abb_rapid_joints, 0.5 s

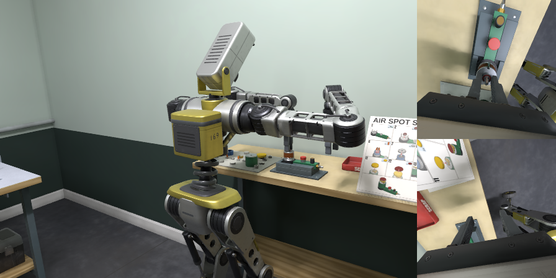R joints 119 96 -102 131 99 -104 -54, 277 -369 159, 0 0 -100, -100 -3 0, 58. L joints 94 -7 -93 78 95 -87 -1, 386 -120 102, 0 0 -100, -100 -6 0, 21. Torso joints 404. Base. Camera -975 -908 536, 71 67 -23, 67 -74 -6
T_ROB_R: MoveAbsJ [119.0,95.8,-102.1,131.4,99.1,-104.4,-54.4], vmax, fine, tool0;
T_ROB_R: g_MoveTo 57.8;
T_ROB_L: MoveAbsJ [94.4,-7.2,-93.3,78.3,95.0,-87.1,-1.2], vmax, fine, tool0;
T_ROB_L: g_MoveTo 20.8;
Set_torso [404.0];
Set_base [0.0,0.0,0.0];

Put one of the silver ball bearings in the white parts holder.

T_ROB_R: MoveAbsJ [118.9,95.8,-102.1,131.4,99.0,-104.3,-54.4], vmax, fine, tool0;
T_ROB_L: MoveAbsJ [98.7,-7.1,-90.1,77.3,98.6,-90.7,-2.0], vmax, fine, tool0;
T_ROB_L: g_MoveTo 11.9;
Set_base [0.1,0.1,0.0];
